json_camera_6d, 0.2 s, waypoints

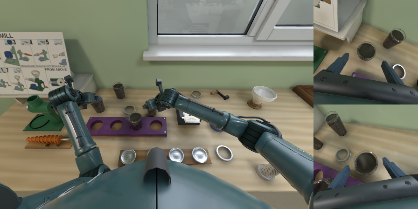R -22 -5 645, -33 8 94, 87 -36 34, 92. L -342 -19 614, -11 4 99, 99 -12 12, 92. Base. Head 0 47. Camera 564, 0 -68 -73
{"right": {"position": [-0.022, -0.005, 0.645], "rotation": [-0.369, -0.928, -0.048, 0.867, -0.362, 0.341], "gripper": 0.092}, "left": {"position": [-0.342, -0.019, 0.614], "rotation": [-0.126, -0.992, 0.023, 0.986, -0.122, 0.115], "gripper": 0.092}, "base": [0.000, 0.000, 0.000], "head": [0.000, 0.819]}

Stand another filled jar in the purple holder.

{"right": {"position": [-0.028, -0.002, 0.666], "rotation": [-0.369, -0.928, -0.051, 0.867, -0.363, 0.341], "gripper": 0.092}, "left": {"position": [-0.342, -0.019, 0.614], "rotation": [-0.126, -0.992, 0.023, 0.986, -0.122, 0.115], "gripper": 0.092}, "base": [0.000, 0.000, 0.000], "head": [0.002, 0.818]}
